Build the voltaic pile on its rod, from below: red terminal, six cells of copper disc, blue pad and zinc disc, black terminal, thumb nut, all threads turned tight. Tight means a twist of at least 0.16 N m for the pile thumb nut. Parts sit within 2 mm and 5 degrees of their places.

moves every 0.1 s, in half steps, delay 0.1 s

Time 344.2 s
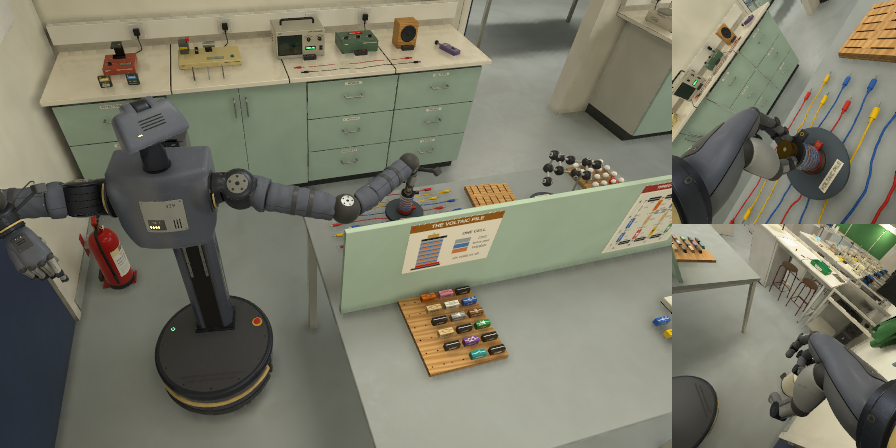C545 R335720427515598514567500426040t515509616i515585617m507543574r490540566l478539559e245710467 L579778584499600500467499406022t516472625i524435625m506434625r490460566l479461559e513735505

L497498504500588500500i499508498r500500497e503486517
L499496503502590499500r500500497l501499498
L500498504500596500500l500500498
L500498504499602498500r500500497l500500498
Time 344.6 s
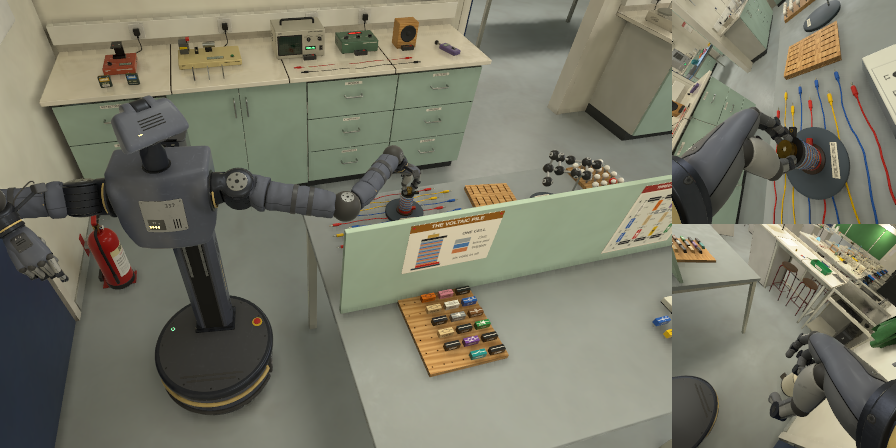C545 R335720427515598514567500426040t515509616i515585617m507543574r490540566l478539559e245709467 L578779584499600500416499445021t516471624i524436625m507435625r490460562l479461556e514732507

L499498503499608498500
L499498503499602498500t499487497i499505499m499506498l500500499
L500496504499564498500t500495499i500502499m500502499r500500501
L502496503499516498500t500501500i500499500m500499500l500500501
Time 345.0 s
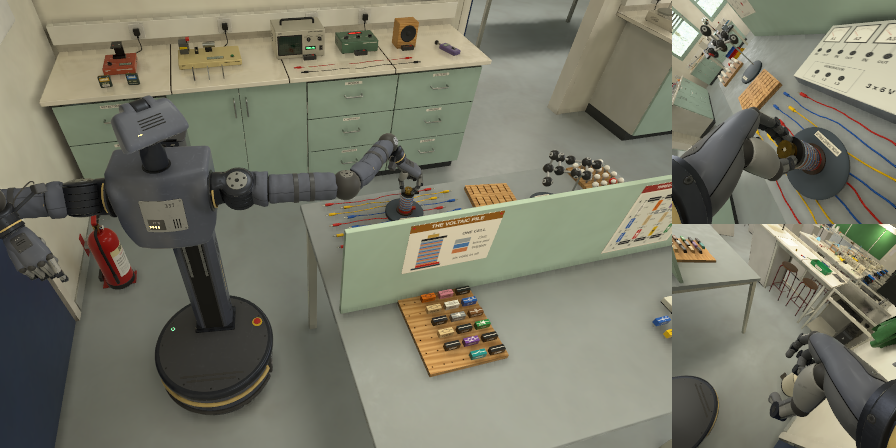C545 R335720428515598514567500426040t515509616i515585617m507543574r490540566l478539559e245709467 L578779584499600501401499517021t517472624i523436625m506435625r490460559l479461554e513724526

L501498502499460498500t499502500i500498500m500498500
L500498500500418500500t498503500i500497500m500496500
L499498498500398500500t499503500i500496500m500495500
L500500500500394500500t499504500i500495500m500495500r500500502l500500502
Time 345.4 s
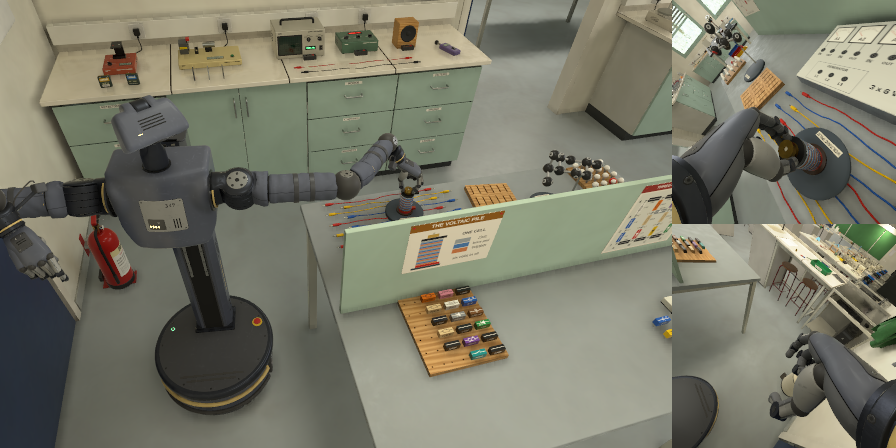C545 R335720428515598513567500426040t515509616i515585617m507543574r490540566l478539559e245709467 L578778585500600500400500496026t517474625i524433626m506433625r490460561l479461555e514726520

L500500500502400499500m500497500r500499503l501501502
L500500500502408499500t499501500i500498500r500499503l501501503
L502500499500412500500r500500502l500500502
L503500501501414502500r500500502l500500502
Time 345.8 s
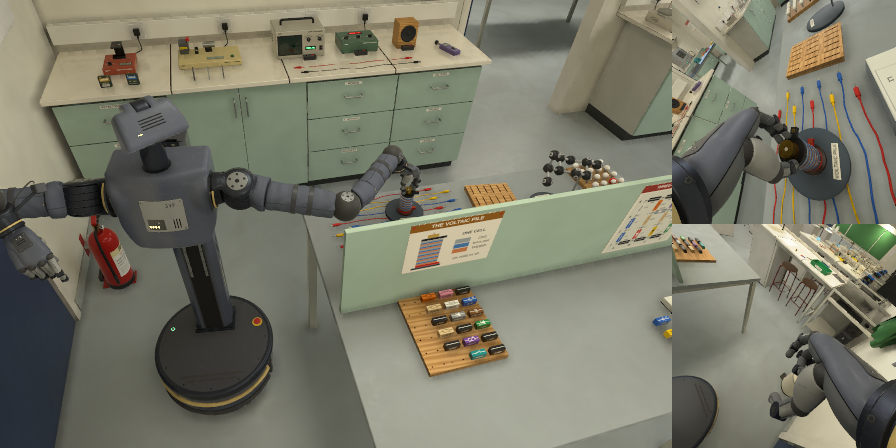C545 R335720428515598513567500426040t515509616i515585617m507543574r490540566l478539559e245709467 L578778585500600500428500431034t516478625i524429625m506428625r490459563l479461557e513732505

L503500501501414502500t499493500i500505500m500505500r500500502l500500502
L500500500501410502500t500494500
L498500501500410500500t500494500i500505500m500505500
L499498503502438499500t500500499i500505500m500505500
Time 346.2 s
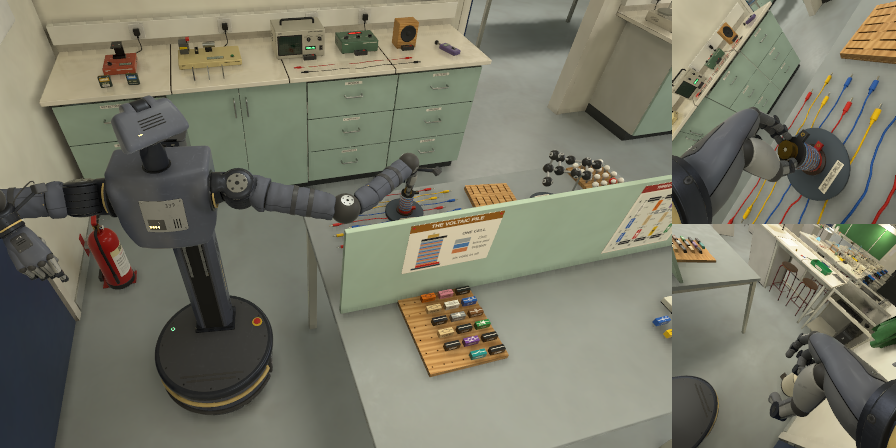C545 R335720427515598514567500426040t515509616i515585617m507543574r490540566l478539559e245709467 L578778585500600500484500401027t515474625i524432626m506432625r490459566l479461559e513734507

Lt500499500i500501500m500501500
L500500500498524501500t501492498i499502499m500502499l500499499
L501500497498566501500t502483496i499504499m500504498r500500497l500499498
L499498498500586500500t502480494i499508498m500507497l501500497
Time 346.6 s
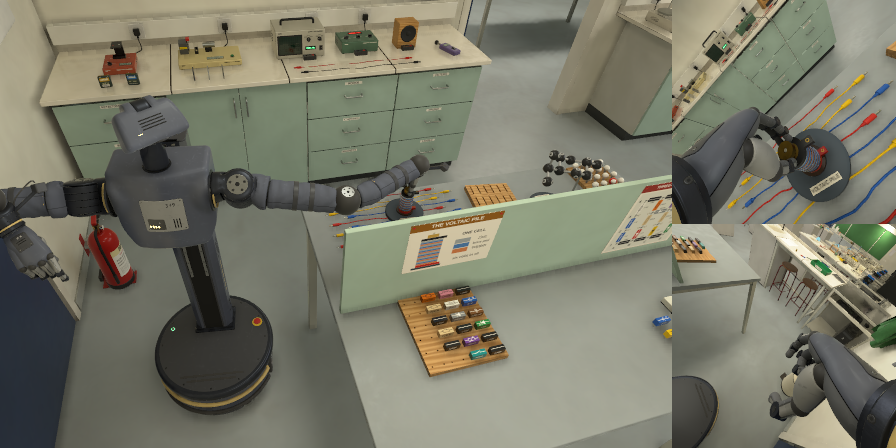C545 R335720428515598513567500426040t515509616i515585617m507543574r490540566l478539559e245709467 L578778585500600500504500400025t515474625i524435625m506434626r490459566l479461559e514733512

L498498501502588499500t500483495i499508498m500508497l501500497
L499498503502586499500i499509497m499510496r500500497
L499498503500588500500l501500498e502486508
L500498504500588500500t499484495r499500497l500500498
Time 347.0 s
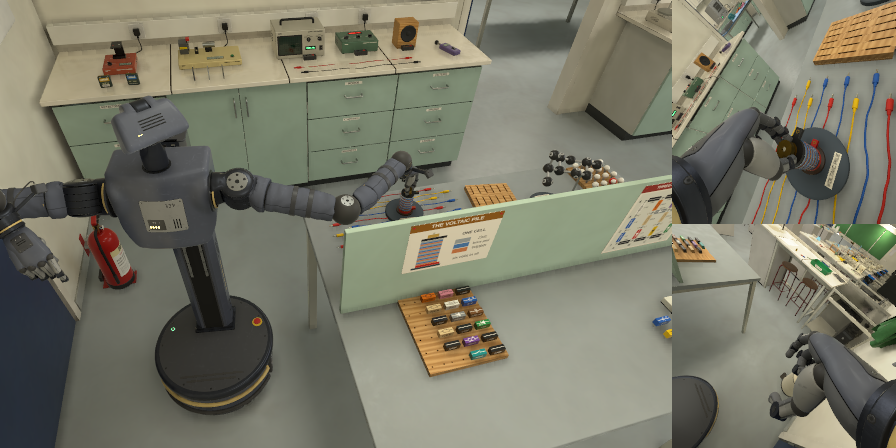C545 R335720427515598514567500426040t515509616i515585617m507543574r490540566l478539559e245709467 L578779584500600500444500417020t517470624i524436625m506434625r491460562l479461556e513733504

L499498503500594500500i499507498m500508497r499500497l500500498
L497498504499602498500
L500498504499606498500t498483495r500499497l500499498
L500498504499606498500
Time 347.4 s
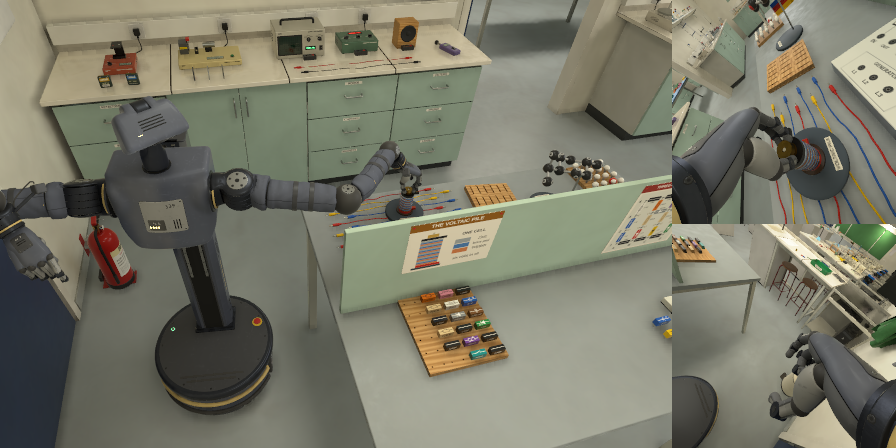C545 R335720427515598514567500426040t515509616i515585617m507543574r490540566l478539559e245710467 L578779584499600500404499472020t517471624i524437625m506435625r490460559l479461554e514728513

L500496504499580498500
L500496504499540498500r500499499l500499499
hold
hold
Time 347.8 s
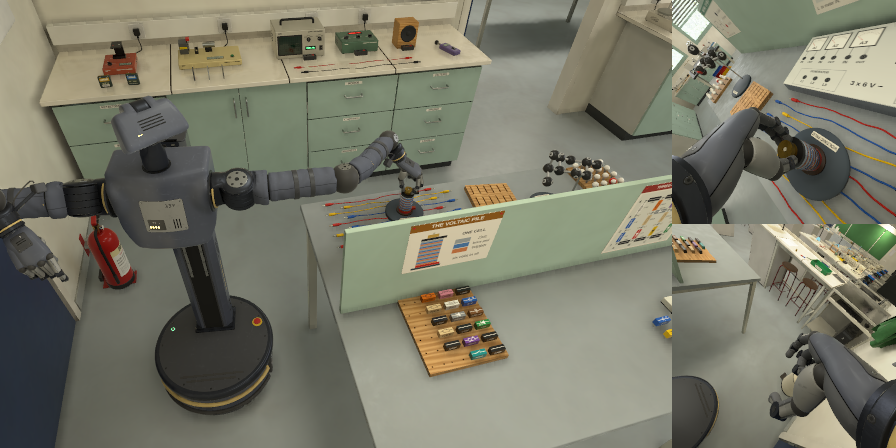C545 R335720428515598514567500426040t515509616i515585617m507543574r490540566l478539559e245710467 L578779585500600500404500527020t517471624i524437625m506435625r490459557l478460552e513723530

Lt497483495i499506498m500507498r500499499l500499499
Lt498492498i499503499m500503499
L502498503500492500500t500501500i500499500m500500499r500501500l500501500
L501498502501456502500t500502500i500498500m500498500r500501501l500501501
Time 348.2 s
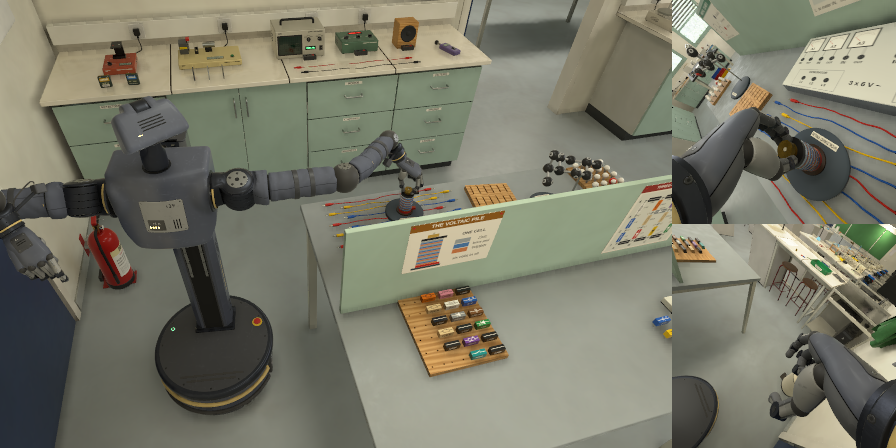C545 R335720427515598514567500426040t515509616i515585617m507543574r490540566l478539559e245710467 L578778585500600500404500527021t517472624i524436625m506435625r490458556l478458551e513723530

L501498502501416502500t500503500i500497500m500497500
L502500499500398500500t500503500i500497500m500496500
L501500497500396500500t499504500i500496500m500496500r500500502l501500502e499540413
L499500498501400502500t499504500i500496500m500497500l501501504
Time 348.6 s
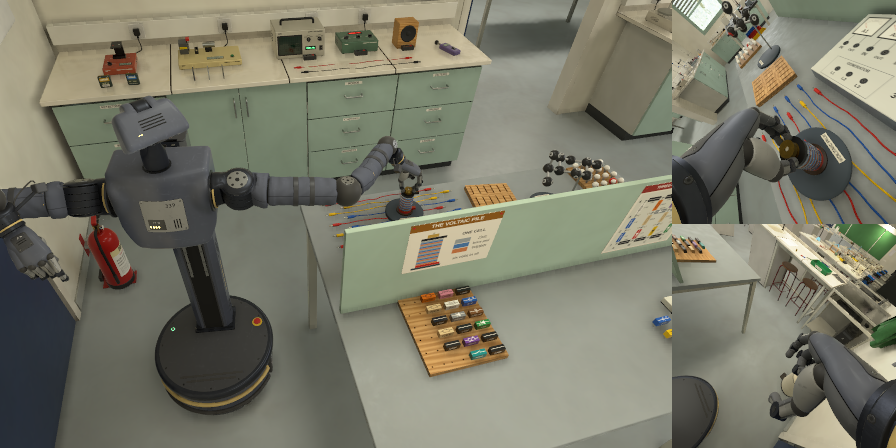C545 R335720428515598513567500426040t515509616i515585617m507543574r490540566l478539559e245710467 L578778585500600500403500477028t517476625i524433625m506432625r490459557l478459552e514727515

L498502501501406502500t498502499r500501506l501501503e496518452
L501500497500412500500t499500500l501502503
L502500499500414500500t499499500r500500503l501502503
L502500499501414502500t499495500i499504500m500505500r500500504l500500504
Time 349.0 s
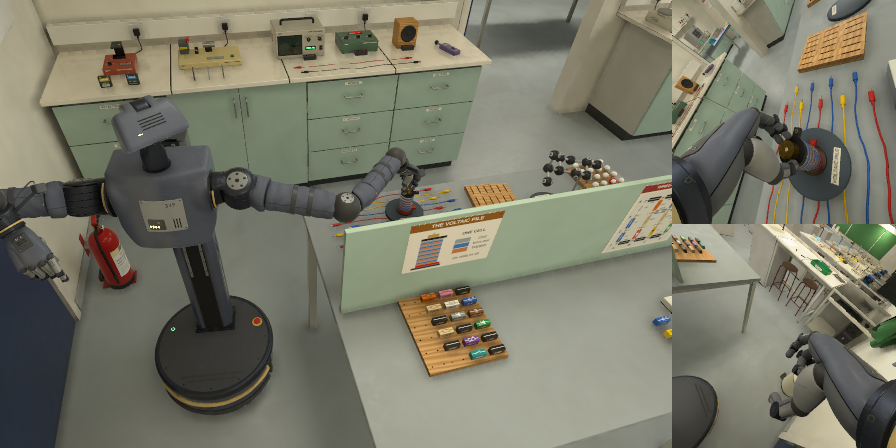C545 R335720428515598514567500426040t515509616i515585617m507543574r490540566l478539559e245709467 L578778585500600499440500420034t516478624i524429625m506429625r490460562l479461556e513732504

L500500500501410502500t499495500
L501502502501410502500t500495500i500504500l500499502
L499500503500438500500t500496500i500504500m500505500
Lt500498500i500504500m501500500
